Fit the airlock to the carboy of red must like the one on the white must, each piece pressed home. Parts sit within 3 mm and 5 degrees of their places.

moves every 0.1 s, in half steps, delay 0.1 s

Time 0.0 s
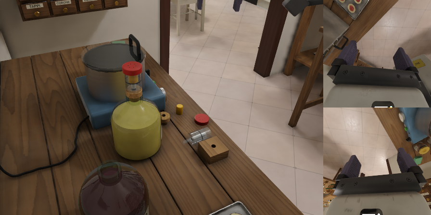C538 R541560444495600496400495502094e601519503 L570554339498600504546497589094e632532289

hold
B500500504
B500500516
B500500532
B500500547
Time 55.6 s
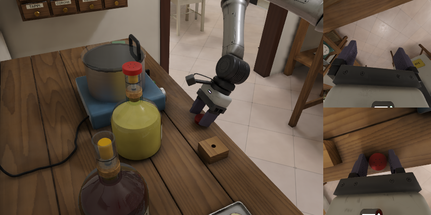C538 R530635411452586481464500593049e567546483 L606554294497600503503497600094e683532275

hold
hold
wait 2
R500476497
R498450493
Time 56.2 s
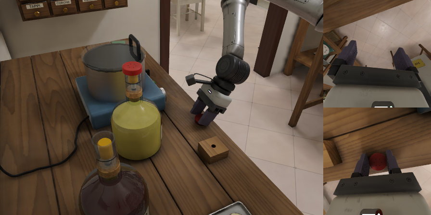C538 R530635411452586481464500593044e567546483 L606554294497600503503497600094e683532275

R490424484500498500500e517452498
R483408473e517450496
R478404458499494502500e509464492
R472408449497492503500e499484489
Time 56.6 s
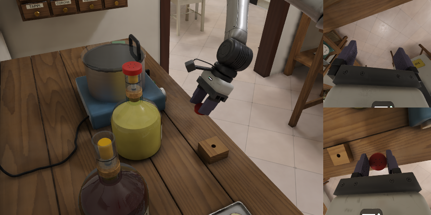C538 R528619407452586481463500593044e571537483 L606554294497600503503497600094e683532275

R468414442496490505500e489502488
R466420435496490505500e477518484
R462424432498490506500e466528475
R461428428498490506500e461526462
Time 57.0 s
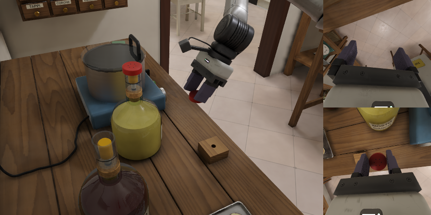C538 R522600395451584476457500590044e568537480 L606554294497600503503497600094e683532275

R458434429496492505500e466498451
R459438430496492505500e477460440
R458440426496490505500
R454442418496490505500
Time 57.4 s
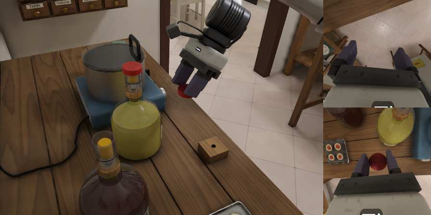C538 R513586380451582472451500587044e561535469 L606554294497600503503497600094e683532275

R452444414496490505500
R451446412495490506500
R449452414495490506500
R447458414498490506500
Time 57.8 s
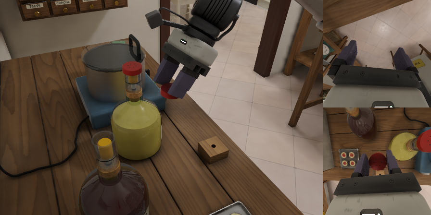C538 R502574361451580466444501583044e558524450 L606554294497600503503497600094e683532275

R443464412498490506500
R442470410496490505500
R442482416496492505500
R443494424
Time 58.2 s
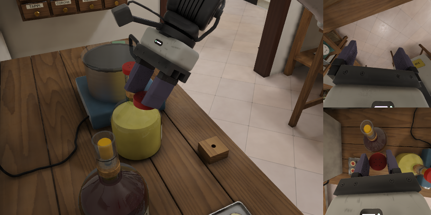C538 R490566342451578461438501579044e555521429 L606554294497600503503497600094e683532275

R454504443497498503500
R467508465
R479508485
R488506493
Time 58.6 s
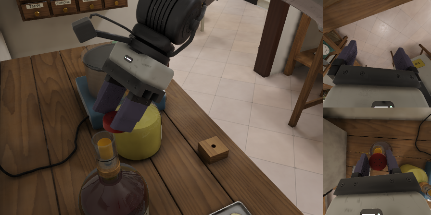C538 R481567329451577459436501577044e553527413 L606554294497600503503497600094e683532275

hold
R498500499
hold
hold
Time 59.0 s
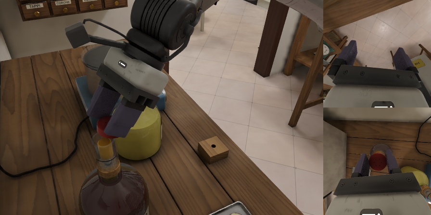C538 R479568328451577459436501577044e553528411 L606554294497600503503497600094e683532275

R492506494502500501500
R485512487
R486512489
R491508495
R493506496501500498500
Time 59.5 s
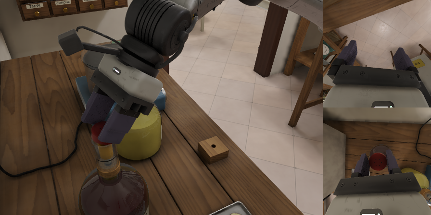C538 R477570326451577459436500577044e552530407 L606554294497600503503497600094e683532275

R494506495505500494500
R497506495510500488500
R497506497514500486500
R500506500512500489500
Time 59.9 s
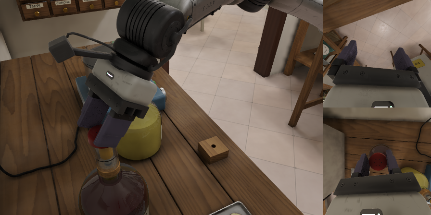C538 R476571325455581463436500577044e552533402 L606554294497600503503497600094e683532275

R502506501506500492500
hold
R500502500501500498500
hold
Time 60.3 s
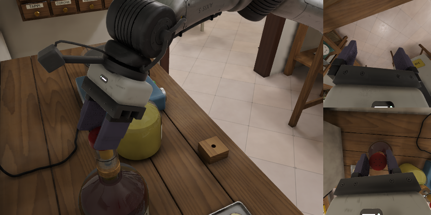C538 R476572325460586467436500577044e552535398 L606554294497600503503497600094e683532275

hold
R502506501
R502514501
R503518503
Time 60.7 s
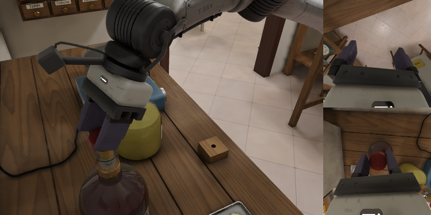C538 R476573325460586468436500577044e552535398 L606554294497600503503497600094e683532275

R505524504
R506530505
R508536506
R507538504
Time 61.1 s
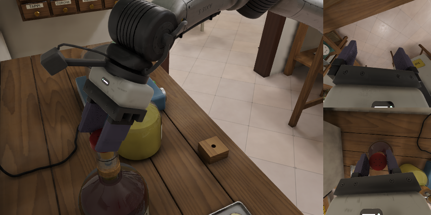C538 R476574325459585467436500577044e552534400 L605554294497600503503497600094e683532275

R507536504
R505528504
R503516503
R500506500
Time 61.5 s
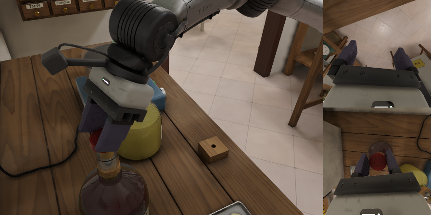C538 R476574325459585466436500577044e552534400 L605554293497600503503497600094e683532275

R498498499
R498496499
hold
hold
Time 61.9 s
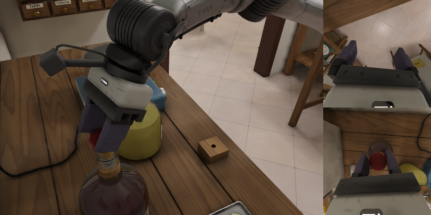C538 R476574325460586467436500577044e552535397 L606554294497600503503497600094e683532275

R500496500500500500516
hold
hold
hold
hold
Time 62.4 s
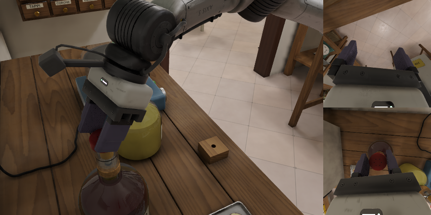C538 R476573325460586467436500577049e552535397 L606554294497600503503497600094e683532275

hold
hold
hold
hold
